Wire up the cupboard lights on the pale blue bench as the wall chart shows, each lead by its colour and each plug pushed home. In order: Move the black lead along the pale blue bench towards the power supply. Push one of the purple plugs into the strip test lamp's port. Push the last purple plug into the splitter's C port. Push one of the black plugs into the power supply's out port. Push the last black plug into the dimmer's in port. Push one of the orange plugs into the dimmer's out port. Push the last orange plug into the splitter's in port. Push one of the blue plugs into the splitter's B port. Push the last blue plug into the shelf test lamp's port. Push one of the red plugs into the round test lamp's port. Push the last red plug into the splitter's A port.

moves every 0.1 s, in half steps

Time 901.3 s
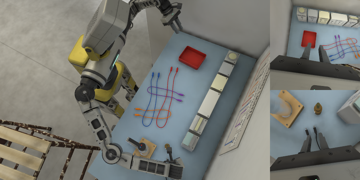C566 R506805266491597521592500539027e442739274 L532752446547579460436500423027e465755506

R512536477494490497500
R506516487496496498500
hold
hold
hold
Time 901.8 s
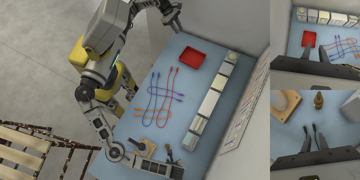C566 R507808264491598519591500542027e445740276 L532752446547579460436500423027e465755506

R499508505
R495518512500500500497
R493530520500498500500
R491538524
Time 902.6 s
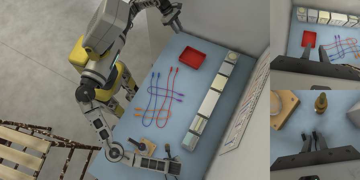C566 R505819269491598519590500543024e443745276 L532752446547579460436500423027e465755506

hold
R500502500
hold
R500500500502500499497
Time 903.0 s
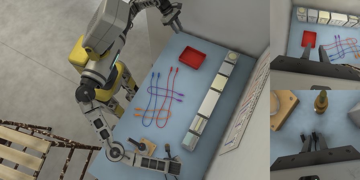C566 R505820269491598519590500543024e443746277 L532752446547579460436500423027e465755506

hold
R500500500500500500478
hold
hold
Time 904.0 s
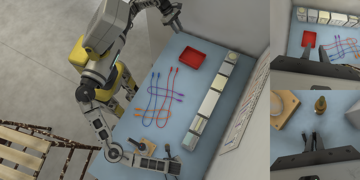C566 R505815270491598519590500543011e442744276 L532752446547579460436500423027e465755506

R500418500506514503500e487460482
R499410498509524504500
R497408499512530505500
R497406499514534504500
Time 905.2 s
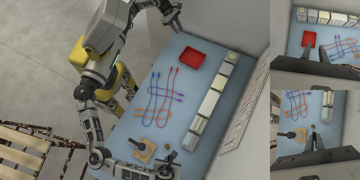C566 R505756269514588546596499473011e432725267 L532752446547579460436500423027e465755506

R502408499514536496500
R501408497513536495500
R502406496512534493500
R502406496512534493500
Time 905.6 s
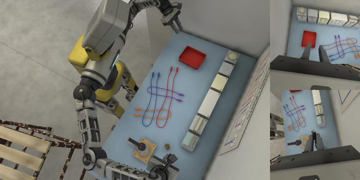C566 R505736268530582548586499448011e428720266 L532752446547579460436500423027e465755506

R502406496512536493500
R502406496511536491500
R503404498510536489500
R508402505512536488500
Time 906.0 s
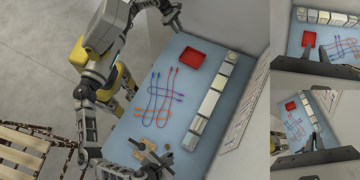C566 R506715268547576544569499427011e425715266 L532752446547579460436500423027e465755506

R510400513512534488500e489468502
R513396522511534487500
R517394529510534485500
R522396541509530483500
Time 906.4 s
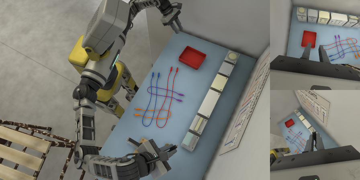C566 R509693273565567536549500413011e424708266 L532752446547579460436500423027e465755506

R526402552507528484500
R533418569506524487500
R542438582505518488500
R549462592504512491500
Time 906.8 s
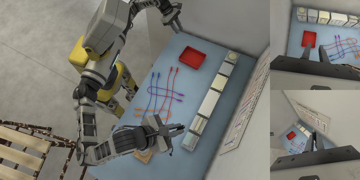C566 R516677288576559527534499406011e429701269 L532752446547579460436500423027e465755506

R552480597503506494500
R554494600
R553500601
R553504601502500499500
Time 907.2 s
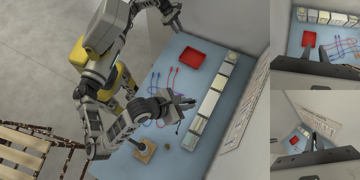C566 R528676310577558526533499406011e439697274 L532752446547579460436500423027e465755506

R554504600
R554506600501500497500
R553510599e550478542
R551514598
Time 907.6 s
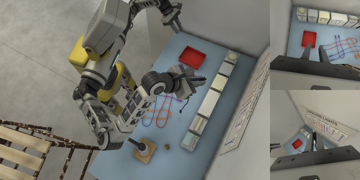C566 R538677329578557527533500405011e451693282 L532752446547579460436500423027e465755506

R550516596
R550520596501500497500
R551524595
R550530593
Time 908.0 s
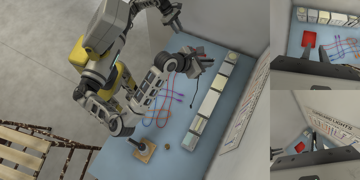C566 R550682352578556527533500405011e462690293 L532752446547579460436500423027e465755506

R549534594
R548536593
R546538589
R542544587
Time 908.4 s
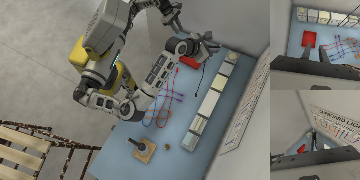C566 R560690371578556527533500405011e471691308 L532752446547579460436500423027e465755506

R536548588500500500500
R523554586499502503500
R508560581498502504500
R491566571499502505500
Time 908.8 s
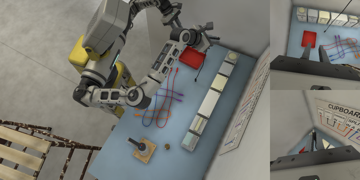C566 R564703389577558525531499405011e478693321 L532752446547579460436500423027e465755506

R478570562500502507500
R466572553498502508500
R459568545496502509500
R463554531498502508500
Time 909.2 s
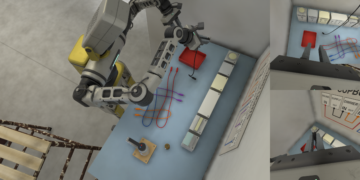C566 R557717400574563523530499405011e480697326 L532752446547579460436500423027e465755506

R472538519499502505500
R486520508
hold
hold
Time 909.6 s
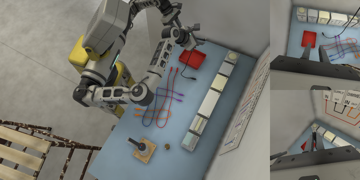C566 R554721402573564522529499404011e480698327 L532752446547579460436500423027e465755506

hold
hold
hold
R490510506499500503500
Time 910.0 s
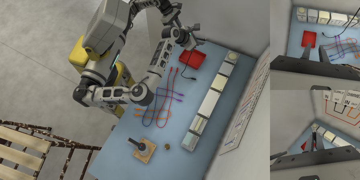C566 R554721402573564522529500404011e480698327 L532752446547579460436500423027e465755506

R478526513499502505500
R459548524498504508500
R447564531497506511500
R439576534496508514500
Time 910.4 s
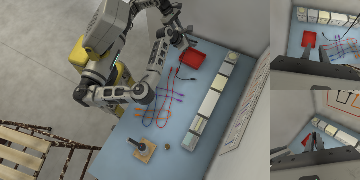C566 R545732407570569519526500403011e481699329 L532752446547579460436500423027e465755506

R437582528497510515500
R437588511496510516500e506518515
R440592496497512518500
R446592479498514520500
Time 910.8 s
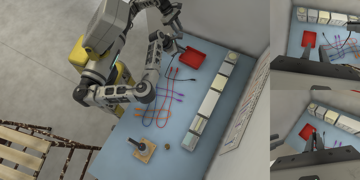C566 R533748409563577512519500402011e483704332 L532752446547579460436500423027e465755506

R452594466496516521500
R465596456497518523500
R477598453499518522500
R496598454498516520500
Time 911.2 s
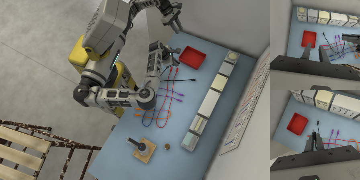C566 R525771400550587503505501400011e484713328 L532752446547579460436500423027e465755506

R514596457500516519500
R530592461501516518500
R539588463500514516500
R543586463500512516500
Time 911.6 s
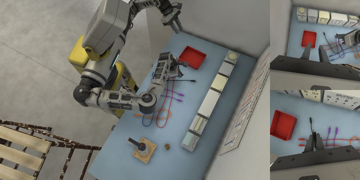C566 R532791391538592498494500400011e484724327 L532752446547579460436500423027e465755506

R544586465502512515500
R544586465501514513500
R541586467501514513500
R536580470503512512500
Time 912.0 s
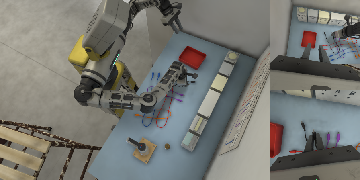C566 R541810384527596496484500401011e483735331 L532752446547579460436500423027e465755506

R531570475502510511500
R521552485502504508500
R509532495
R503514498500500500500
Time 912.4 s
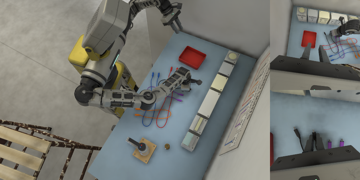C566 R544820381522597496481501402011e481743337 L532752446547579460436500423027e465755506

hold
hold
R500500500500500500516
hold
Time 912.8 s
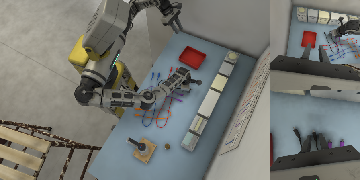C566 R544820381522597496481500402027e481743338 L532752446547579460436500423027e465755506

hold
hold
R498498501
R492486502
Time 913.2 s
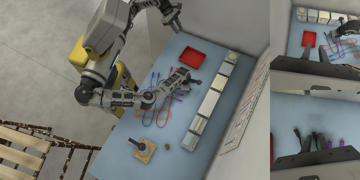C566 R544819381522597496481500402027e481743338 L532752446547579460436500423027e465755506

R484472500499502498500
R470454488498504492500
R460446472497506483500
R456456456495510475500
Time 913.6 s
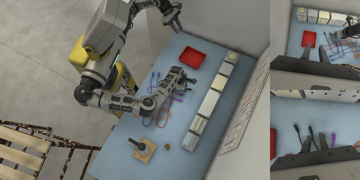C566 R537810377531595493478500402027e482737327 L532752446547579460436500423027e465755506

R452470447492512470500
R453480444491512468500e488474440
R457486446491512468500e487478450
R467498459493510476500
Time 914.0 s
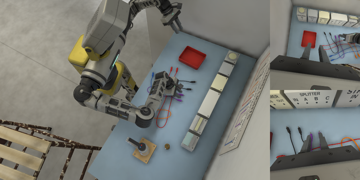C566 R528806366551585484469500405027e479731313 L532752446547579460436500423027e465755506

R476510475496506486500
R488512488497502495500
hold
hold
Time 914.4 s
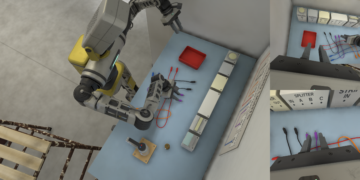C566 R526807364554582482468500405027e478732311 L532752446547579460436500423027e465755506

R498500501500500500500
hold
hold
R503516498
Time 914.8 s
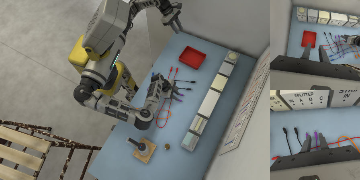C566 R526808364554582482468500405027e478732311 L532752446547579460436500423027e465755506

R507532496500502500497
R510544497
R510548497500504500500
R508540498
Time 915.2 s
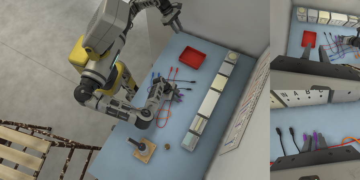C566 R528817363554582480466500406024e478737313 L532752446547579460436500423027e465755506

R503528498
R502514499
hold
hold
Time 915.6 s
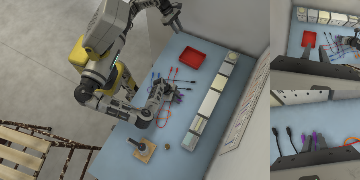C566 R528820363554582480466500406024e477740314 L532752446547579460436500423027e465755506

R500500500500500500497
hold
R500500500500500500478
hold
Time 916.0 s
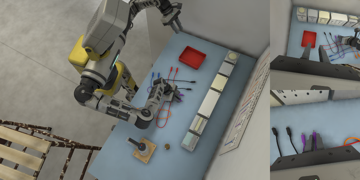C566 R528820363554582480466500406010e477740314 L532752446547579460436500423027e465755506

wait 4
R501490490
R502476476500504500500
R503462450500508500500e494464462
R501456427500512500500
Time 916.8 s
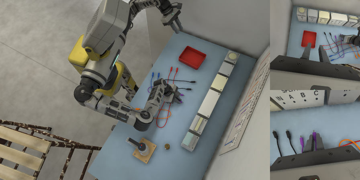C566 R528815357553582479463500407010e477736309 L532752446547579460436500423027e465755506

R503458410500514500500
R505468402500516500500
R512484402498516501500
R518496413498514501500e476486463
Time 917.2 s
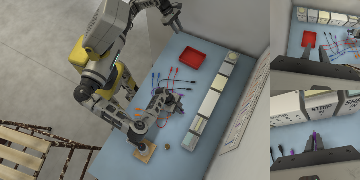C566 R530808337551582473453500412010e471730296 L532752446547579460436500423027e465755506

R521504437500510500500e486494480
R517510462500506500500e492502491
R509510483e500504500
hold
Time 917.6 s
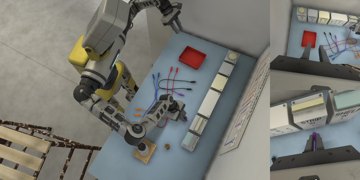C566 R533810328549582471449500414010e469730293 L532752446547579460436500423027e465755506

hold
hold
hold
hold
R507510496500502500500
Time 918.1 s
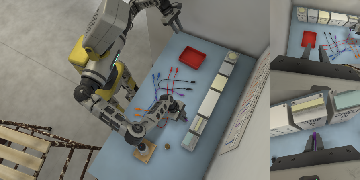C566 R533810328549582470449500414010e469729293 L532752446547579460436500423027e465755506

R513516490
R518512487
R519506489501500497500
R518502492
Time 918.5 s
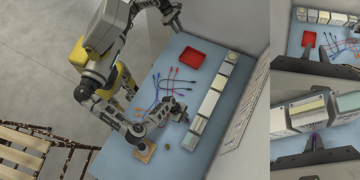C566 R537812326549582470448500415010e469731294 L532752446547579460436500423027e465755506

R516500491
R517496490
R522494487498500497500
R524494486497500495500
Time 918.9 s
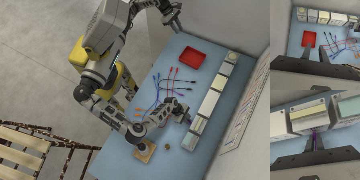C566 R539812324549582470448500415010e469731295 L532752446547579460436500423027e465755506

R524492486496500493500
R523492484
hold
hold
R516494488497500495500
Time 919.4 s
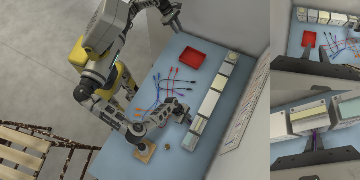C566 R539812324549582470448500415010e470732295 L531752446548579460436500423027e465755506

R510496494498500497500
R503500498499500498500
R498502501
R497502502
